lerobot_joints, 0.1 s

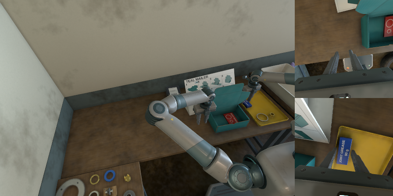R joints 98 39 -110 85 -83 76 -141, 681 -282 33, 0 0 -100, 9 -100 0, 57. L joints 119 43 -112 125 107 -77 76, 484 194 162, 0 0 -100, 0 -100 0, 39. Torso joints 597. Base. Camera -129 569 1101, 71 -4 -71, -17 -98 -11
{"right_j1.pos": 98.1, "right_j2.pos": 39.1, "right_j3.pos": -109.7, "right_j4.pos": 85.3, "right_j5.pos": -82.5, "right_j6.pos": 76.2, "right_j7.pos": -140.7, "right_grip.pos": 44, "left_j1.pos": 119.2, "left_j2.pos": 42.9, "left_j3.pos": -111.6, "left_j4.pos": 124.6, "left_j5.pos": 106.9, "left_j6.pos": -77.4, "left_j7.pos": 75.8, "left_grip.pos": 30, "t1.pos": 597.1, "forward.pos": 0.0, "left.pos": 0.0, "turn_left.pos": 0.0}

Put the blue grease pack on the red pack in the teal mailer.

{"right_j1.pos": 98.1, "right_j2.pos": 39.8, "right_j3.pos": -109.7, "right_j4.pos": 85.0, "right_j5.pos": -82.6, "right_j6.pos": 76.2, "right_j7.pos": -141.6, "right_grip.pos": 44, "left_j1.pos": 119.2, "left_j2.pos": 42.9, "left_j3.pos": -111.6, "left_j4.pos": 124.6, "left_j5.pos": 106.9, "left_j6.pos": -77.4, "left_j7.pos": 75.8, "left_grip.pos": 30, "t1.pos": 597.1, "forward.pos": 0.0, "left.pos": 0.0, "turn_left.pos": 0.0}
